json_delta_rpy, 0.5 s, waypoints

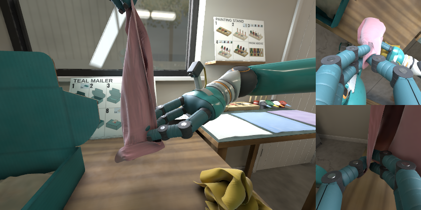R 348 -107 183, -2 94 -33, 100 2 -1, 0, tips 0 -6 147, 12 8 149, -12 8 148. L 418 -88 402, 1 1 -100, 24 -97 -1, 0, tips 0 2 146, 12 -5 147, -12 -6 148. Base. Head -25 15. Camera 190 -39 276, 88 -41 -26, -42 -91 0

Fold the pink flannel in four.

{"right": {"position": {"x": 0.4, "y": -1.3, "z": 6.9}, "rotation": {"roll": -0.6, "pitch": 0.2, "yaw": 0.2}, "thumb": {"thumb_x": 0.0, "thumb_y": 13.0, "thumb_z": -6.0}, "index": {"index_x": 0.0, "index_y": -13.0, "index_z": -6.0}, "middle": {"middle_x": 0.0, "middle_y": -12.0, "middle_z": -5.0}}, "left": {"position": {"x": 0.5, "y": 0.3, "z": 4.2}, "rotation": {"roll": -0.1, "pitch": 0.2, "yaw": 0.0}, "thumb": {"thumb_x": 0.0, "thumb_y": -23.2, "thumb_z": -14.5}, "index": {"index_x": 0.0, "index_y": 17.8, "index_z": -8.9}, "middle": {"middle_x": 0.0, "middle_y": 20.4, "middle_z": -11.2}}, "head": {"pan": 0.1, "tilt": 0.1}}
